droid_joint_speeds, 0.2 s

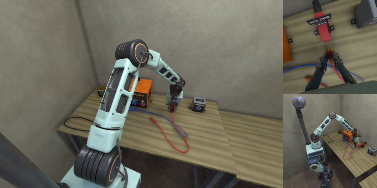R joints -5 44 -28 95 41 38 -53, 607 -135 58, 24 3 -97, 12 -99 0, 20. Torso joints 347. Base. Camera -96 -191 700, 74 31 -60, 38 -93 -1

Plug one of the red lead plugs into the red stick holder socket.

[0.00, 0.12, -0.01, -0.22, -0.03, 0.09, 0.13, 1.00, 0.000, 0.000, 0.000, 0.00]
